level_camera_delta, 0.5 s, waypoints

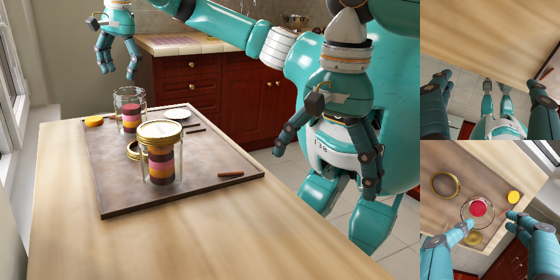R -225 186 757, -11 99 7, -86 -13 49, 54, tips 0 -36 145, 12 35 147, -12 35 146. L 171 233 386, 0 100 0, -71 0 71, 126, tips 0 75 145, 12 -74 147, -12 -74 147. Base. Camera 363, 1 45 89, 100 -2 0

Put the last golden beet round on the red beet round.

R467502516499421496501t500500500i500500500m500501500 L500500500 B500500500
